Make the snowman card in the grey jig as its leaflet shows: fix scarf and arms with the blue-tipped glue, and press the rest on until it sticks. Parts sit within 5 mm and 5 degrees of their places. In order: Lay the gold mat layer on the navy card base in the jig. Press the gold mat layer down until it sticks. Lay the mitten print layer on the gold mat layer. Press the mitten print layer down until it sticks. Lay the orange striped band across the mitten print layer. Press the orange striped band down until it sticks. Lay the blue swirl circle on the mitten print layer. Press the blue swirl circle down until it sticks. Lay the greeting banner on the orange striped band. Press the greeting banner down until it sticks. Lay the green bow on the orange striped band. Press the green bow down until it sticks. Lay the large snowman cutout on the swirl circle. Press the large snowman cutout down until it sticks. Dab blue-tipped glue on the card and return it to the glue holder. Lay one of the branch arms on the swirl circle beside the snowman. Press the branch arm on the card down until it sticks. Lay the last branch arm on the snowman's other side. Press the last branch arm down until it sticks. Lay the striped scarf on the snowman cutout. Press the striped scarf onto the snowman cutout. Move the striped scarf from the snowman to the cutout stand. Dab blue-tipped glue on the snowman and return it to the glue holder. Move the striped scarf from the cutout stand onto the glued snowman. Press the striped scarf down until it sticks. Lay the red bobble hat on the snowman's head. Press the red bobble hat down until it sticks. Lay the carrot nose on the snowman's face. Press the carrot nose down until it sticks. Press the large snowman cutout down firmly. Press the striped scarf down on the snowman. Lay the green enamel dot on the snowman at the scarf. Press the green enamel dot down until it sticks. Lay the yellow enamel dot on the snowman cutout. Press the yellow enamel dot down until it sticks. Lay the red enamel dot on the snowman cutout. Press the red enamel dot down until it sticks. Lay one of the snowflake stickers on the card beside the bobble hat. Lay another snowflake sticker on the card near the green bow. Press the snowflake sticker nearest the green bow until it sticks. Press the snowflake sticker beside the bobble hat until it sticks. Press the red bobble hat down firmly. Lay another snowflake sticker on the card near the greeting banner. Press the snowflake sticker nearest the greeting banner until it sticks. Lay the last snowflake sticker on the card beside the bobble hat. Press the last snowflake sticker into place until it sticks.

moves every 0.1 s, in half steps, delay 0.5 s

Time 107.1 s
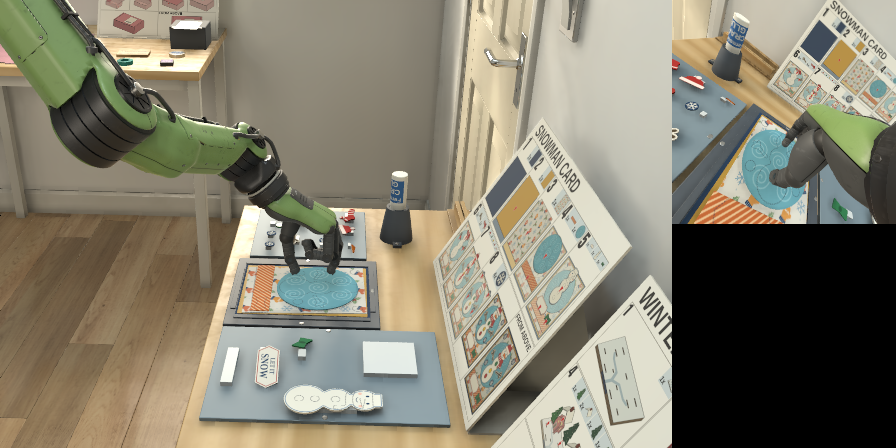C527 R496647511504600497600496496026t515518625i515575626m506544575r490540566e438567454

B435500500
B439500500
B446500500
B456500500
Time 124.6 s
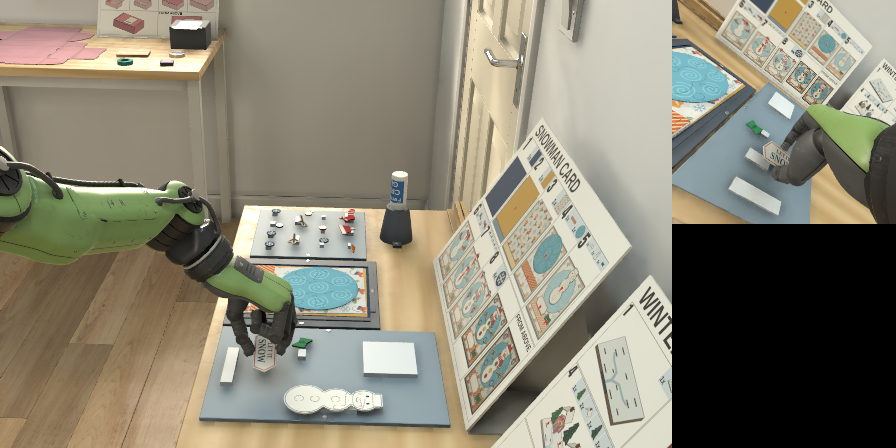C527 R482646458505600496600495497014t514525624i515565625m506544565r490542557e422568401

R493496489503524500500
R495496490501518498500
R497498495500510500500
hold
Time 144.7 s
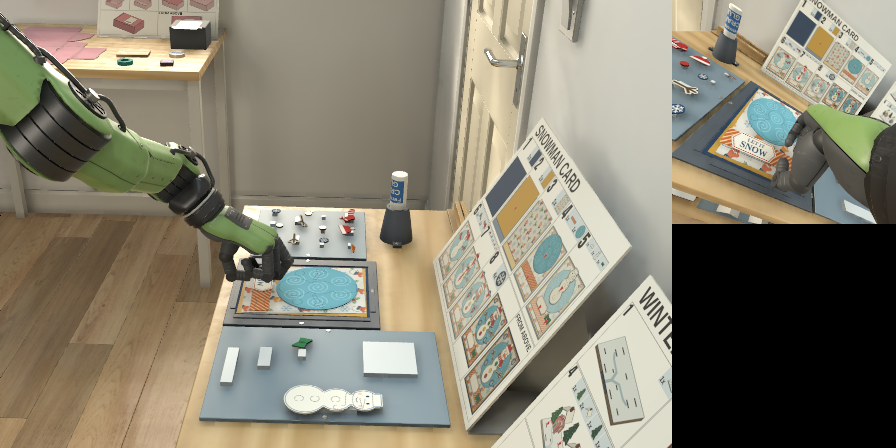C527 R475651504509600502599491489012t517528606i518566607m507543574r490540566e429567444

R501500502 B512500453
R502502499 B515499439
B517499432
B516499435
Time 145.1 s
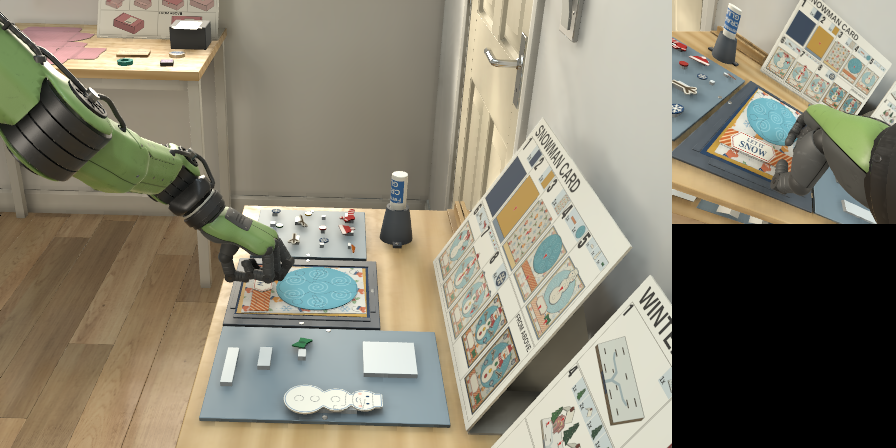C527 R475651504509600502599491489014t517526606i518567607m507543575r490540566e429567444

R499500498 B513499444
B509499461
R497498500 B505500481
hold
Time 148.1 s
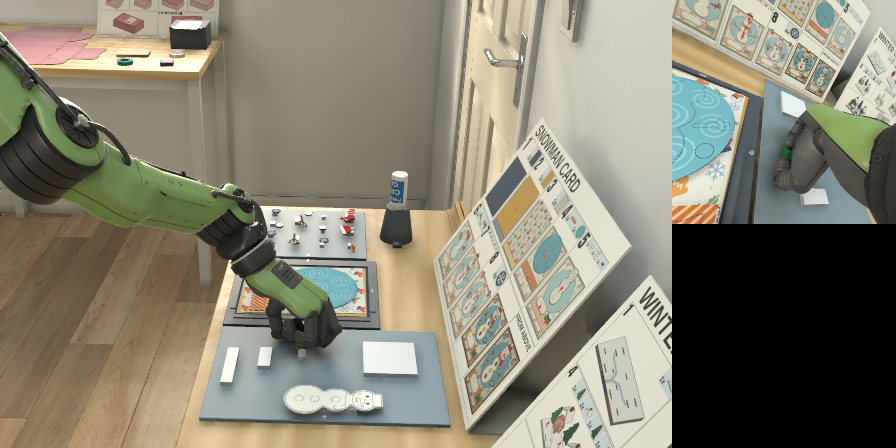C527 R494658474505600498592495461008t517531606i518564607m507543575r490540566e428570436

Rt500503500i500495500
Rt500500499i500498499m500500499r500500499
Rt501503498i501496497m500500497r500500497
Rt501504497i501495496
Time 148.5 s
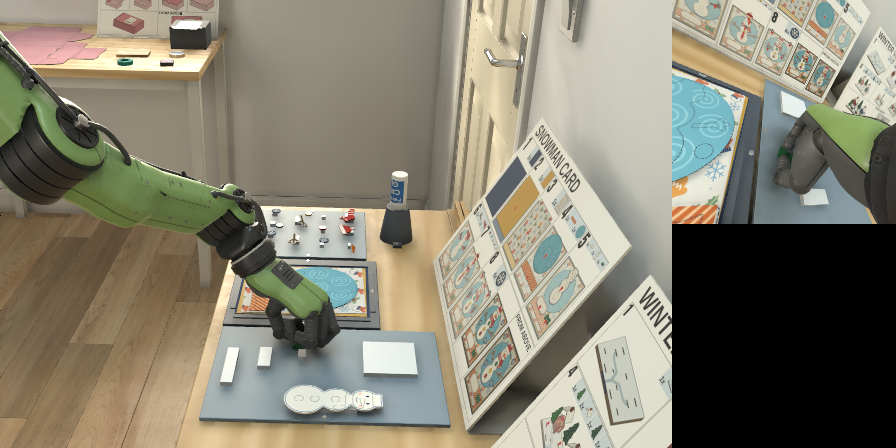C527 R494658474505600498592495461003t517533606i518559608m507543575r490540566e428570436

Rt501505497i501495497m500500497r500500497
Rt501505498m500500497r500500497
Rm500500497
Rm500500497r500500497
hold
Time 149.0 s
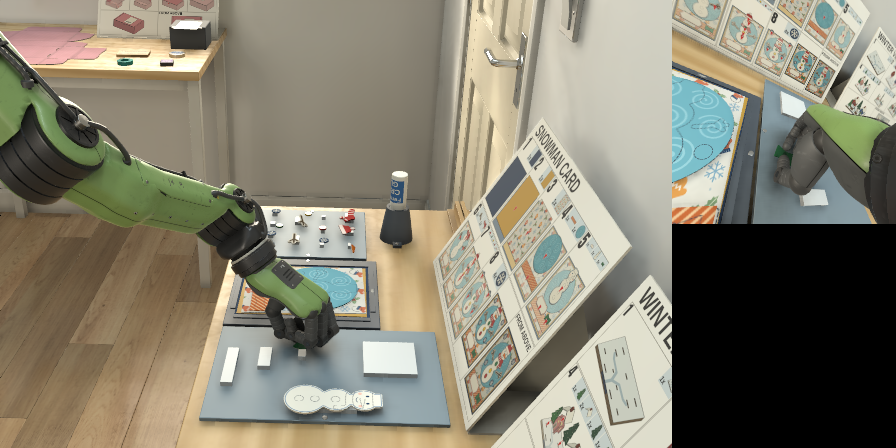C527 R494657474505600498592495461002t517533606i518558608m507543573r490540565e428570436

R499498501t501504498i501495498m500500497r500501497
R499492501m500500497
R497486500500500497500t501503499i501496498m500501498
R499480499501500496500r500501500
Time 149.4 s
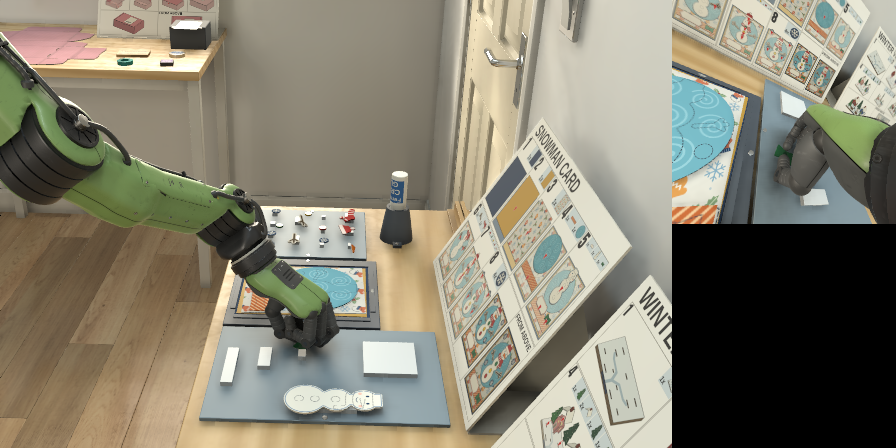C527 R494658474505600498592495461002t517534606i518558608m507543569r490540561e428570436

R500476500501500496500t500502499m500501501r500501501
R500474500500498494500m500500502
R500478500501498496500i500497499r500500502
R500488500
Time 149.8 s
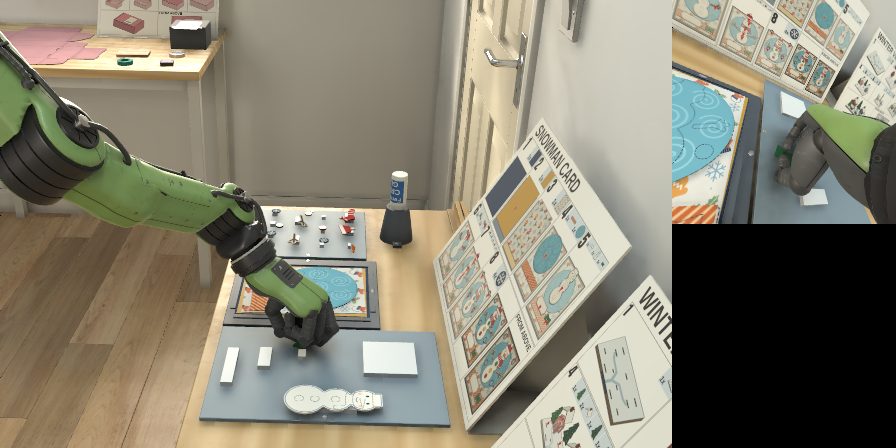C527 R494657474505600498592494461002t518534606i518558608m507543565r490541558e428570436

hold
hold
hold
B499500504
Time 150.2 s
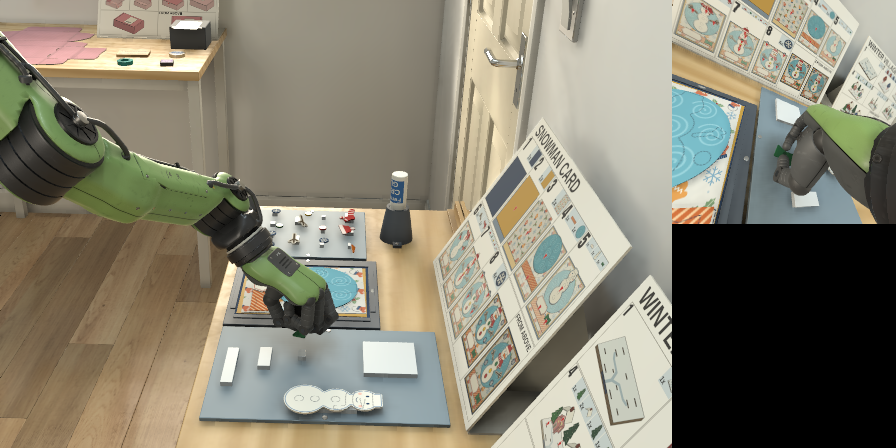C527 R494652474509600498592491462002t518533607i519558608m507544567r490542559e430568432

B494500518
B489500537
R499498501 B484499555
B482499563
B482499561
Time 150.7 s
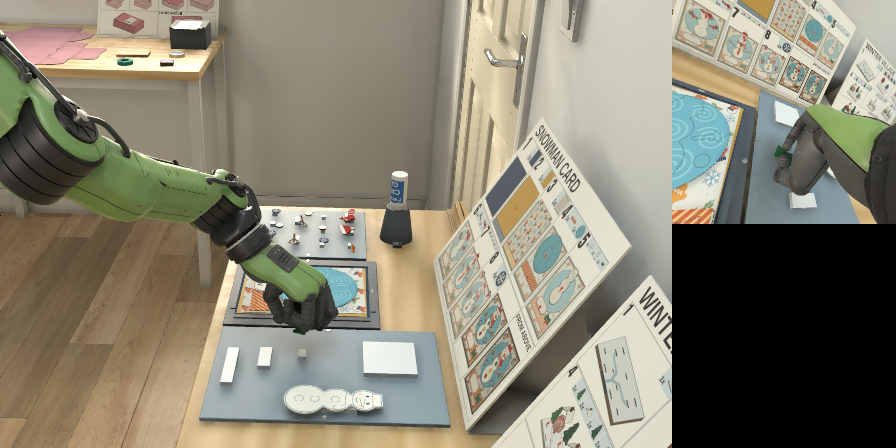C527 R494651474509600499592491462002t518534606i518558608m507544567r490542560e430567430

B485499551
R500500500 B490500534
R500500500
R501500497
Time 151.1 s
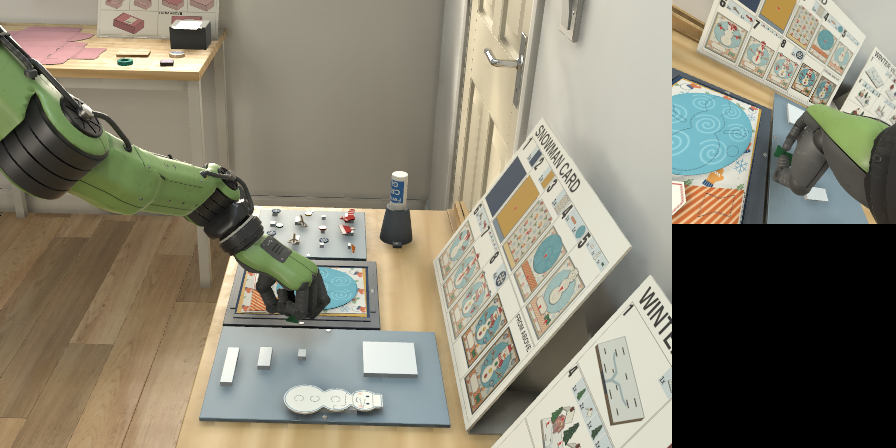C527 R490651484509600500595491470002t518534606i518558608m507544567r490542560e430568435

hold
hold
R500500500
hold
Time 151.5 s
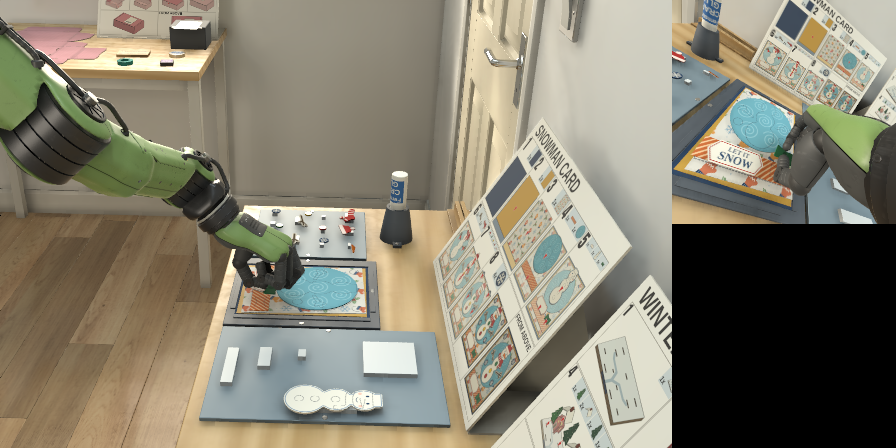C527 R480651500509600501598491484002t518534606i518558608m507544567r490542560e428568444

hold
hold
hold
hold
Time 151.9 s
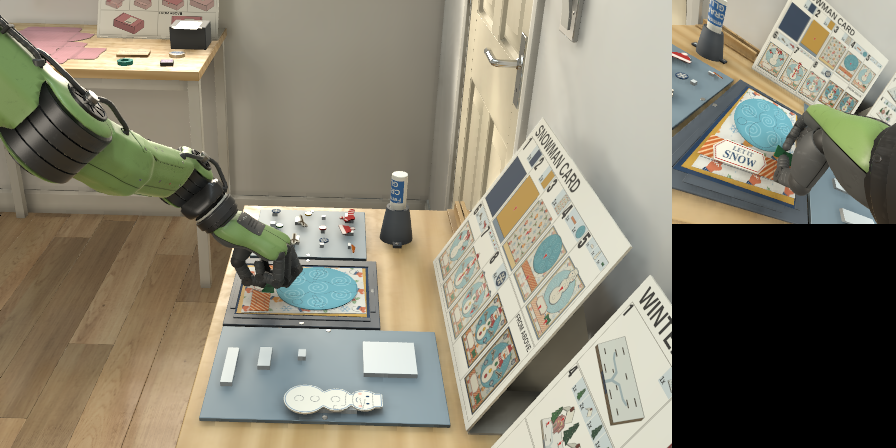C527 R480651501509600501598491485002t518534606i518558608m507544567r490542560e429567443

hold
hold
hold
R499500503
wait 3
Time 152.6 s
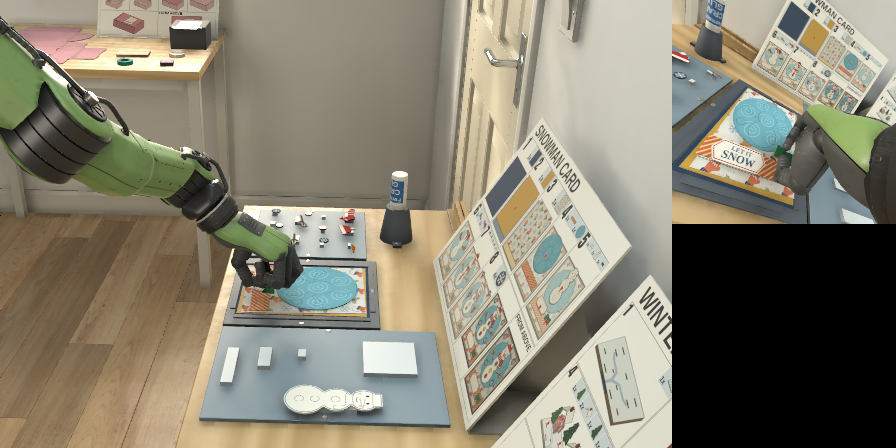C527 R481651500509600501598491484002t518534606i518558608m507544567r490542560e429567443

R492500495507494500500
R485500490512488500500
R483504487511484503500
R485506490509486504500
R488510496502490503500
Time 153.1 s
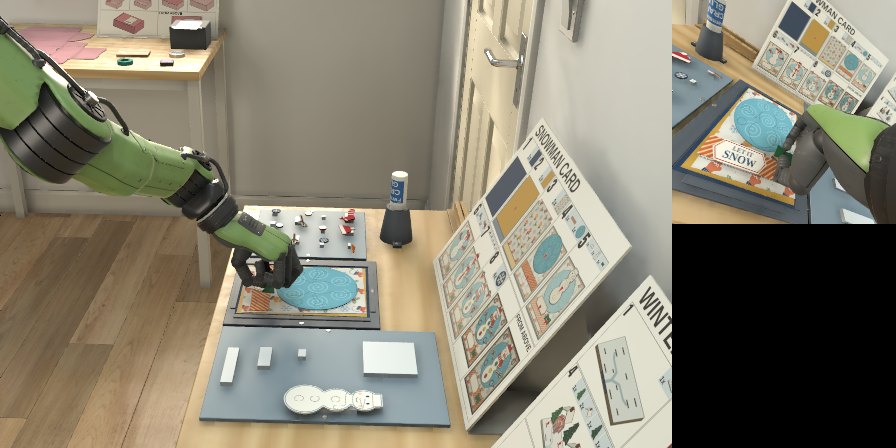C527 R480651501509600501598491484002t518534606i518558608m507544567r490542560e428568444

R493510500495496503500
R497512502491500501500
R498510501491500501500
R500508500491500501500
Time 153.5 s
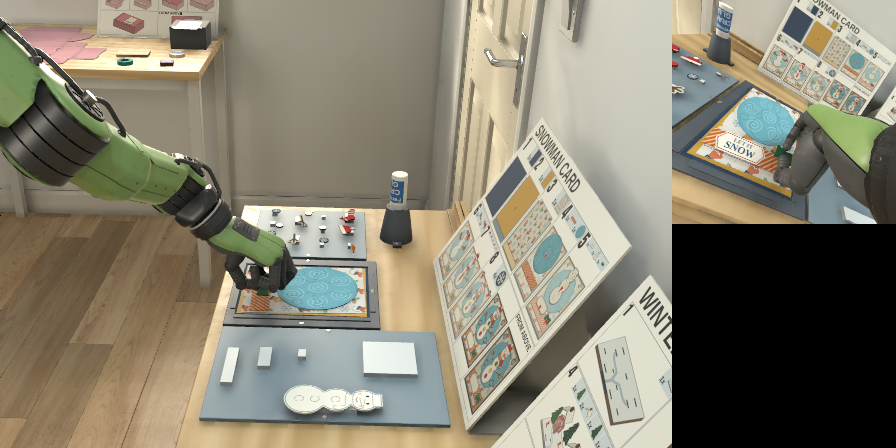C527 R478652499508599508599493492002t518534606i518558608m507544567r490542560e430566438

R500508500491500501500
R500506500
R500504500496500500500
R500502500496500500500
